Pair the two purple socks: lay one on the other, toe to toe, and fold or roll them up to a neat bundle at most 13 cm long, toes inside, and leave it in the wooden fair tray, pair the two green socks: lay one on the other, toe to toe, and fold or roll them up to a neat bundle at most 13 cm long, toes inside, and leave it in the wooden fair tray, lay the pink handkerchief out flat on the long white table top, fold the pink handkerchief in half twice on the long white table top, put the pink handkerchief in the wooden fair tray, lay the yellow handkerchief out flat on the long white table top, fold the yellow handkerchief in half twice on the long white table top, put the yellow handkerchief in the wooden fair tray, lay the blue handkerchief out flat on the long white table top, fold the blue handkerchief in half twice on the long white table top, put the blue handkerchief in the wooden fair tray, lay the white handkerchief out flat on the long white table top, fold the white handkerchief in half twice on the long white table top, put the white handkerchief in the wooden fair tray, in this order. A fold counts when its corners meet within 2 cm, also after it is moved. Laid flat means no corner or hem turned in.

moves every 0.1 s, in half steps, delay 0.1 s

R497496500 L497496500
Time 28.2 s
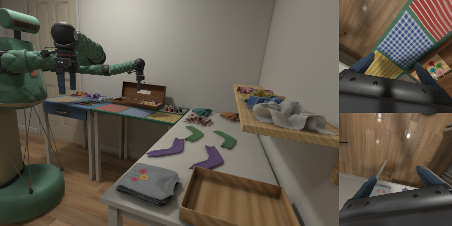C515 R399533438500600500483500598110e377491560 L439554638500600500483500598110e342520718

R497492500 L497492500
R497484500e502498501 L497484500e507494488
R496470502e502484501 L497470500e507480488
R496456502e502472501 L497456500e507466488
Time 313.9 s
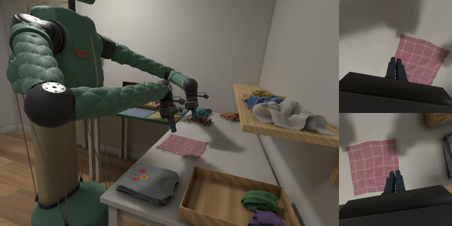C515 R513578466532594489468500405004e424528369 L546578516523597492468500405004e499515642

R512506494499478504500 L507506495499478504500
R522512492498466506505 L510512490498466506505
R524512489498462509500 L512514489498464506500e512518463
R524510489498462509503 L512512489498464506503e513512464
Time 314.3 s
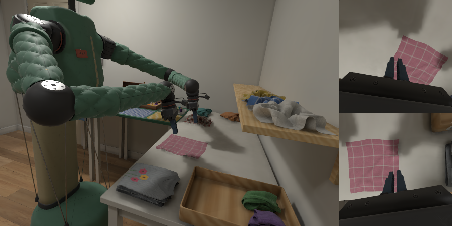C515 R515580466531595492481498402008e424526368 L548579516522597495481499402008e499517639

R522510489498464509500 L513510490499462507500e512516463
R520512491497464507503 L510510490498462506503
R522510492497462507500 L510512490498462506500
R523510490498462509500 L512512492498464506500
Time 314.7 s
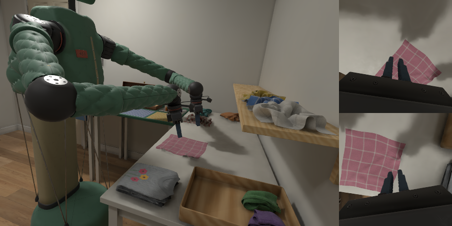C515 R521583464525597498509496400014e426523368 L551582513518598498509497400014e501519634

R522512489497464510500 L512512489498464506500
R520512488497464510505 L512512489498464506505
R522512489497464507500 L513510490499462507500
R522510489497464507500 L512510489499462507500
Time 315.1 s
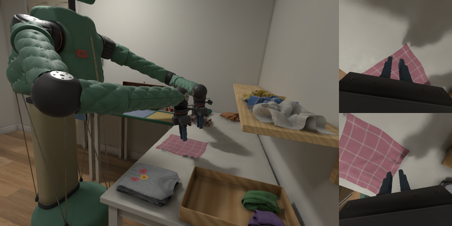C515 R527586461517598502539495408019e430520370 L554586511512599501538497408019e502524628

R522512489498462509500 L512510489499464504500
R522510489498462509505 L512512489499464504505
R520512488498464509500 L512512489498462506500
R522510489497464507500 L512512489498462506500
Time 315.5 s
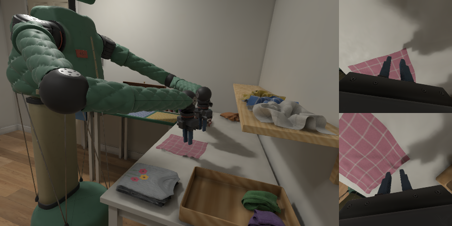C515 R531589459511599504560496420024e433518372 L557589509508600503559498419024e502527624

R523512488497462507500 L513510490498462506500
R523510488497462507505 L512510489498464506505
R521512486497464510500 L512512489498464506500
R522510489497464510500 L512512489498462506500
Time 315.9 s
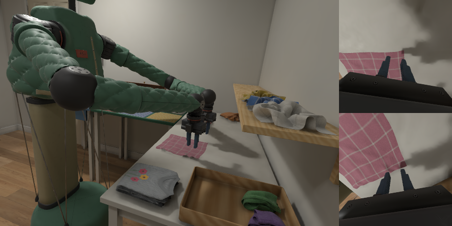C515 R536592457504600504579499439029e437517375 L560592507502600503579500438029e502530619

R520510488497464507500 L512512489498464506500
R516506490498470506500 L508508491499472504500e505510468
R507502495 L504500495499484502500
R500498497500496500503 L500496497500496500503
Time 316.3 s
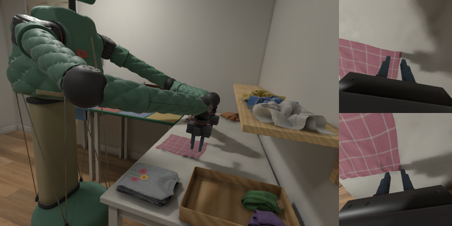C515 R541595454496600502592504462029e442515380 L563595505497600501592504461029e502533615

hold
hold
hold
hold
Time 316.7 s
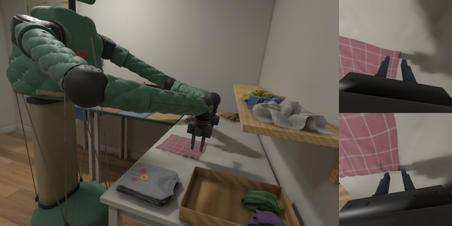C515 R541595454497600502592504462032e442515380 L563595505497600501592504461032e502533615

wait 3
R498496499
hold
hold
R498498499
hold
R497502500500502500500 L497500500500498500500
R496524502500506500500 L498522499500494500500
R496546502500510500500 L498544499501492498500
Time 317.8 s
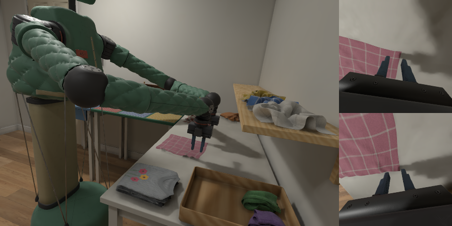C515 R541596454497600502592504461032e442516380 L563596505497600501593504462032e502534615

R497548500500508500500 L498546499
R498534499498504499500 L498534499
R497516500 L497518500
L497504500498500499500
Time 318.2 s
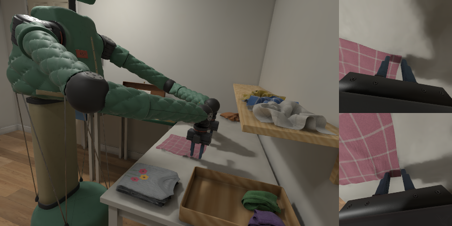C515 R541605454497600501590503457032e442520382 L563605505497600502594504465032e501537613

R497496500
hold
hold
R498498499
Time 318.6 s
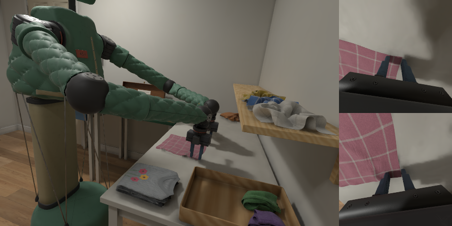C515 R541605455497600501590503457032e442520382 L563605505497600501594503465032e501537614

R498500499 L497500500
R497502500 L497502500
R497504500 L496502499
R497504500 L497502497
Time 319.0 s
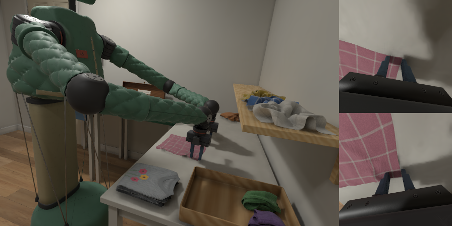C515 R541606455497600501590503457032e442521382 L563606505497600501594503465032e500537614

R498504499500500500497 L498502499
R497504497500500500509 L497502500
hold
hold
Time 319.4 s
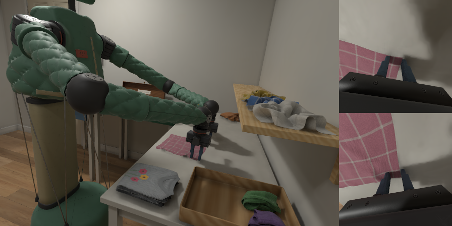C515 R541606455497600501590503457031e442521383 L563606505498600501594502465032e500538613

R498504499
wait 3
R496504499500500500494 L497502500502500501494
R494504501 L493502502
R490502502500500500490 L490502502500500500494
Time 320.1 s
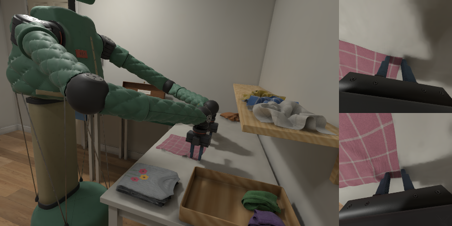C515 R541606455497600501590503457031e442521383 L563606505498600501594503465026e500538613

R487502503 L487502503
R489502501500500500494 L487502503502500501494
R489502501 L489502504
R490502502500500500495 L490502502502500501495
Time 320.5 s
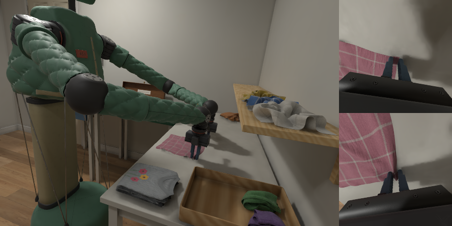C515 R540606455497600501590503457015e441521382 L561606505498600501594503465015e500538615

R490504502 L490502502
R492504501500500500497 L490502502500500500497
R492502501
R494504501500500500495 L494504501500500500495
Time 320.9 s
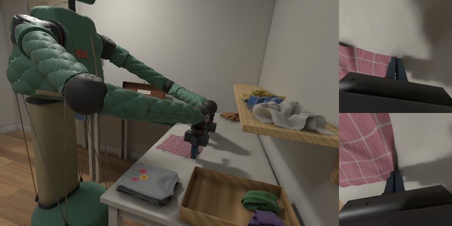C515 R539606456497600501590503456003e441521381 L560606506498600501594503465004e500538615

R494504501 L494504501
hold
hold
R496502499 L494502501
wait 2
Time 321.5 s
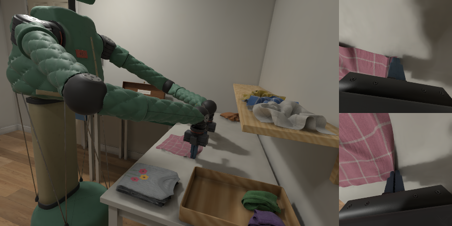C515 R538606456497600501590503456002e441521381 L560606506498600501594502465000e499538616

hold
L496488499498500499500
L496478499500500497518
L496474499500500497500
L494476501500500500530
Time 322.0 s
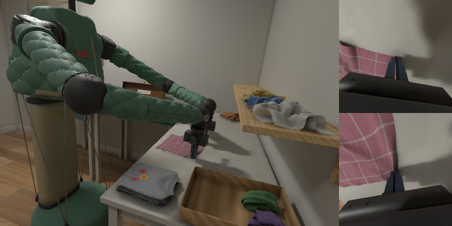C515 R538606456497600501590503456002e441521381 L560603506499600500594501465018e500537617

L494480501
L494482501
hold
hold
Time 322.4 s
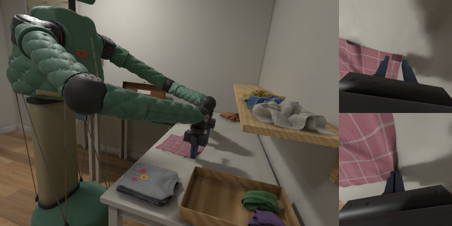C515 R538606456497600501590503456002e441521381 L559601506499600500594501465036e500536618

hold
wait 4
L500506497500498497500
L500516497498496496500
L500520497500496497500
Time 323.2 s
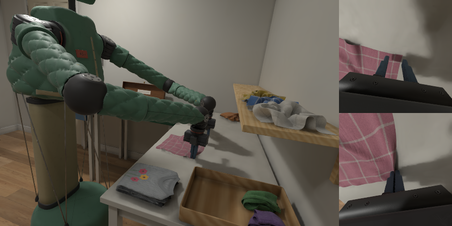C515 R538606456497600501590503456002e441521381 L559603506500600500594500466036e499537618

L500516497500496497500
L500510497
hold
hold
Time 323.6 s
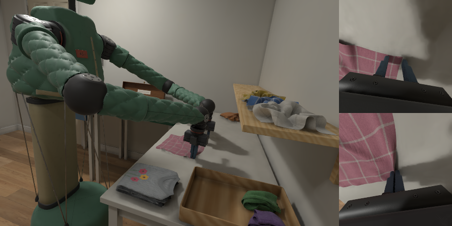C515 R538606456497600501590503456002e441521381 L560605506501600500595499468036e499538617

hold
L496498499
L496500499
L497502500
L498504499
L498504499
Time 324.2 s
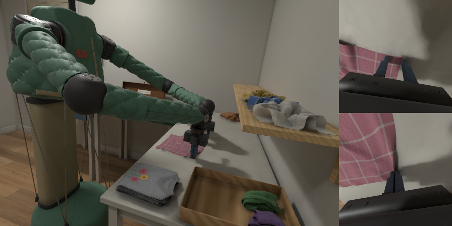C515 R538606456497600501590503456002e441521381 L560606506501600500595499468036e499539617

L498504499
hold
hold
L496504499500500500494
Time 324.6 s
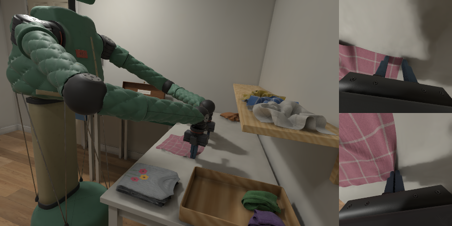C515 R538606456497600501590503456002e441521381 L560606506501600500595499468036e499539617

L492504501
L490502502498500499490
L487502503
L490502502501498498494
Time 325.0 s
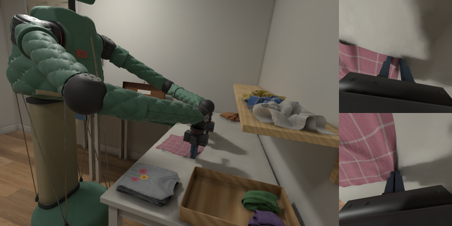C515 R538606456497600501590503456002e441521381 L558606506501600499595499468026e498539618

L490502502
L490502502500500500495
L490502502
L492502501500500500496
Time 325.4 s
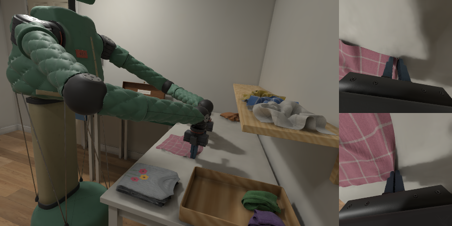C515 R538606456497600501590503456002e441521381 L557606507501600499595499468014e498539619

L492502501
L493502499501500498497
L494502501
L494502501500500500495
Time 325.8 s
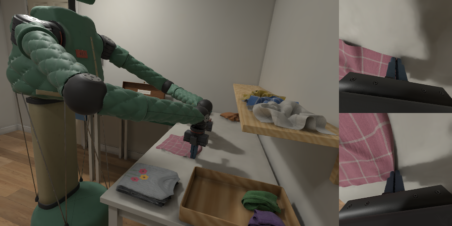C515 R538606456497600501590503456002e441521381 L556606507501600500595499468004e498539619

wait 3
L496504499
hold
L496502499
hold
hold
R493490502498498496500 L493490502498500499500
R489476504496498492500 L490478502497502495500
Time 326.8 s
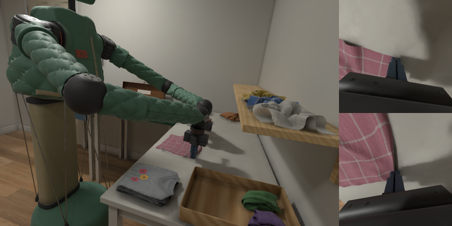C515 R538606456497600501590503456002e440521381 L556606507501600500595499468002e497539620

R486466504495500491500 L487468503497502495500
R483462505495500491500 L483464505497502495500
R481464508494498488500 L481464508493500492500
R480466509493498487500 L481466508493500489500
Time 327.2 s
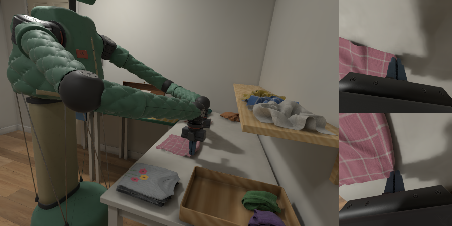C515 R536600457504600498590495457002e439518377 L553601508505600497594494467002e496537625

R477466510492498488500 L478466511492500488500
R474468510493500489500 L474468510492500488500
R470470512493500487500 L473472511492502488500
R469476513493498487500 L471476510492502488500
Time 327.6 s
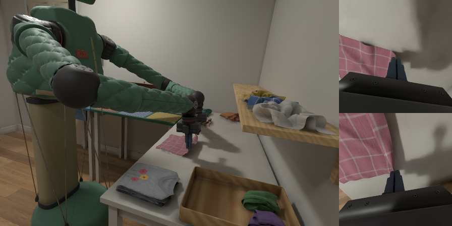C515 R531594459513599492590485458002e437514374 L549594510514599491593484468002e493536634

R467480515491498485500 L470480512490500484500
R467484515491498482500 L467484515488500483500
R465486515491498482500 L466486516488500483500
R463488517491498482500 L465486515488500483500
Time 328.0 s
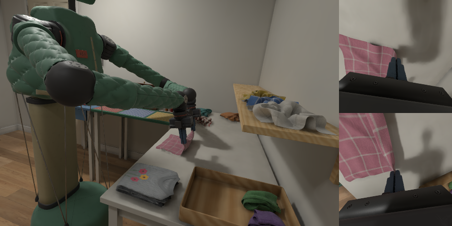C515 R525590462525596486588472461002e434513371 L543591513524596483591472469002e488536644

R461490517489498481500 L465490515488500483500
R461492517489498481500 L463494517487500482500e473500540
R461498517489498481500 L463500517487500482500
R461506517488498480500 L462504518487500482500
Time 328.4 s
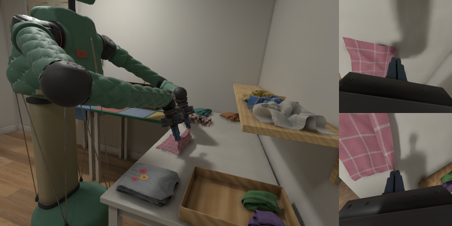C515 R518588466536591481584460464002e433514371 L537589516535591476587459472002e483536651

R461516517488498480500 L462514515487498482500
R459524519488498480500 L461522517486498479500
R459530519489496478500 L461528517486498479500
R459534519489496478500e502530517 L461530517487500482500
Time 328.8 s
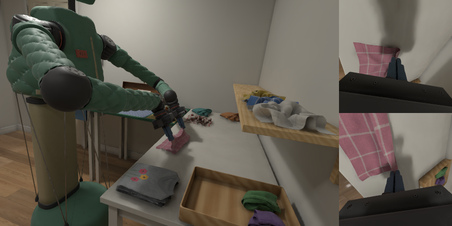C515 R510592470549583474578445470002e433518372 L529592520547582468581445477002e475539660

R473522511 L474520510492500488500
hold
hold
hold
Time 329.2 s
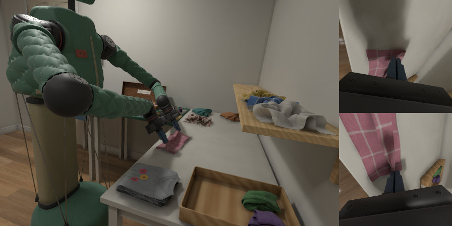C515 R505597472557577471573437474002e433522374 L524597523554575463575437481002e468541665

hold
L496496499
hold
hold
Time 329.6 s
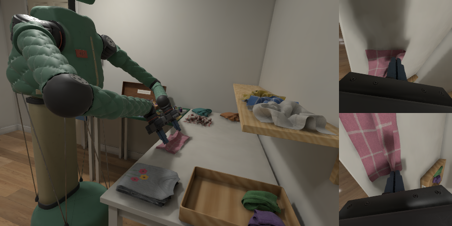C515 R505597472557577471573437474002e433522374 L524597523554576463575437481002e468541665

L497498500
hold
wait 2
R486508504498500496500 L486506504498500499500e489514501
R477518510 L477516510497500497500e475520508
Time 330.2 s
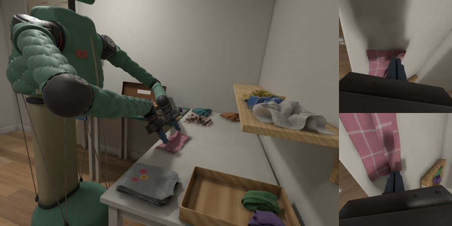C515 R505597472556577471573437474002e433522374 L524597523554576463575437481002e468541665

R473520511498500496500 L476518511495500496500e468526510
R478516511498500496500 L479512506494500498500e462536505
R484510507497500497500 L483508496494500498500e448564494
R489506504497500497500 L488504496e427588485
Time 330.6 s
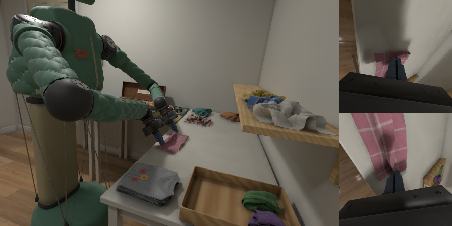C515 R500601474559575470571434475002e432526375 L520601525555574461575435483002e461546668

R493502502500500497510 L493502505498498499510e421588483
R494500501500500497508 L498500509500498497508e448554489
Le482520493
hold
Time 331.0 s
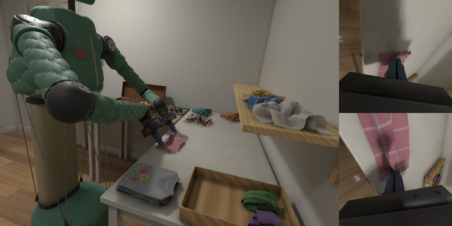C515 R499602475560574469570433475008e432527376 L518602525555573460574435485004e447561666

R500498500500500500510 L498498499500500500510
hold
hold
hold
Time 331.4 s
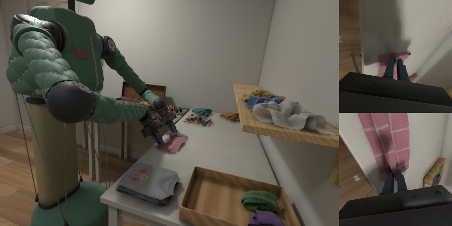C515 R499602475560574469570433476020e433527376 L519602526556573460574435485020e446561667

hold
hold
hold
hold
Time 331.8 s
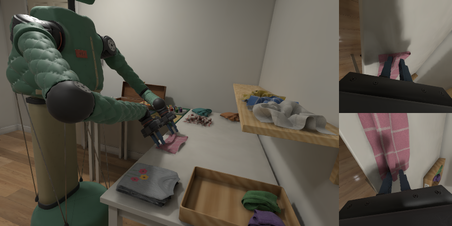C515 R499602475560574469570433476020e433527376 L519602526556573460574435485020e446561667

L498498499
L500498497
hold
L498498499
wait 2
R493496499 L492496501e485520490
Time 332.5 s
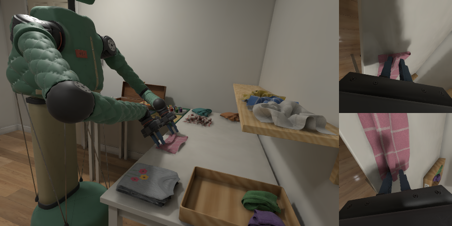C515 R499602475560574469570433476020e433527376 L519602525556573460574435485020e446561666

R485496503 L483494505e454544486
R479494506500498500500 L477492507e443552485
R479490506 L478490508e447544486
R483486505 L482488506501500498500e466528488
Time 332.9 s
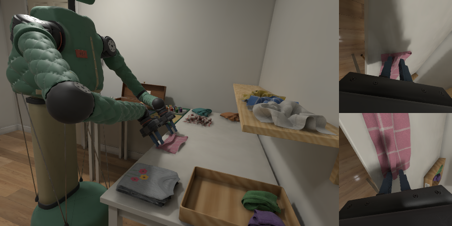C515 R496601476560574469570433476020e432527376 L516601527556573460574435485020e436570665

R486486504502500501500 L485486506e485512496
R486484504506504505500 L486482504505504504500
R487478503511512512500 L487476503512508510500
R487468503513516516500 L487466503517512514500
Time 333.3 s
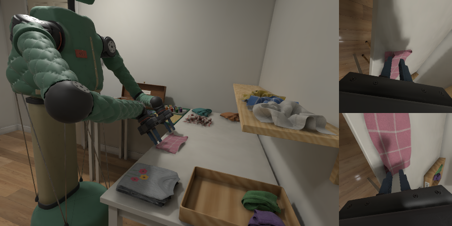C515 R494598477558576470571435473020e432527375 L513599528554575460575436482020e436569665

R487460503515518517500 L487460503519514515500
R487460503516518515500 L487460503517514517500
R487462503517518517503 L489460501517512517500
R492466501517522514500 L493464502520516514500e558474482
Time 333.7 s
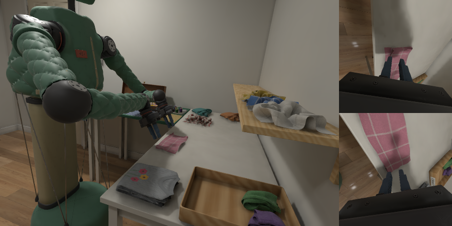C515 R492592478546584472574446459020e431527375 L511592529543583465578446468020e444565664

R499472502517526508505 L496472502519520508500
R502476504517528504500 L501474506519522505500
R503476505517528504500 L502476507517522504500
R506476505517528504500 L507476508517522504500
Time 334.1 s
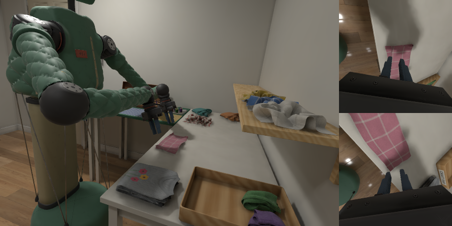C515 R491586479535591476568458440025e430528374 L511586530533590473576457451020e454559662

R512478504519528502504 L509478508517524504500
R516480505519528502500 L512478510517524504500
R518480507517530504500 L516480513517524504500
R522480508516528503500 L519480515517522504500
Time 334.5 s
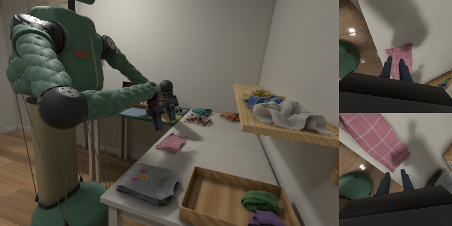C515 R495582480527595483553470421029e428533375 L513582532526595480566468432020e463553660

R527482509516528503505 L521480515517522504500
R529486508517530504500 L523484516517522504500
R529488508519530502500 L525486517517524504500
R534488509519528502500 L531488519519524502500
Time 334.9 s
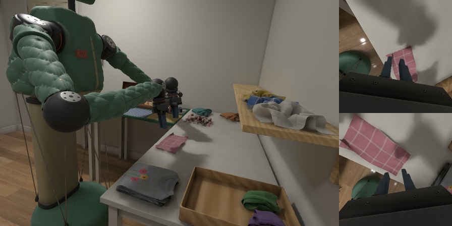C515 R501579482521597489535482408034e429536378 L519579535520597488555479419020e469548659

R535490510517528504500 L531490519519522502500
R526494506513522503500 L523494516513516503500
R512496502506510499503 L511494506506508502500
hold
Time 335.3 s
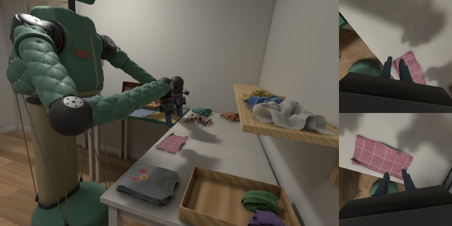C515 R507578484518598497519493402034e430539381 L525578539517599496543489410020e473544658

hold
hold
R497498497500500500503
R498498499
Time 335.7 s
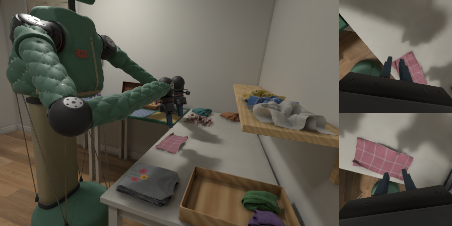C515 R507577484519598496518493402037e430539381 L524577539517599497543490410020e473544657

hold
hold
L495500496500502500497
L491514485502512501500
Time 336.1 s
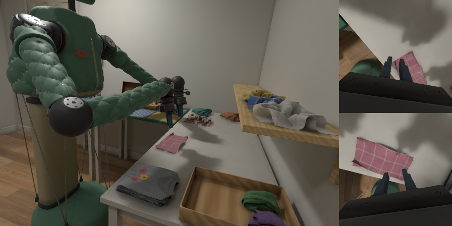C515 R508578484518598496518493402037e430539381 L525577539517599497543490410020e473544657

L487528472503520503500
L485536465503526505497
L484534466503528505495
L484532472503528505500
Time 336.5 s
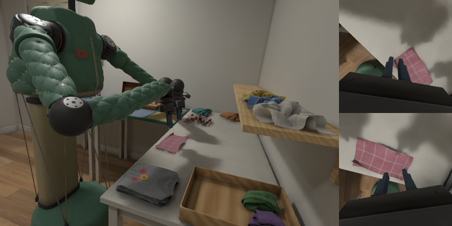C515 R508578484518598496518493402037e430539381 L522584533513599496529493405012e474547653

L486530473503528505497
L486530476505526504500
L488528480505526504500
L490528484503528505500
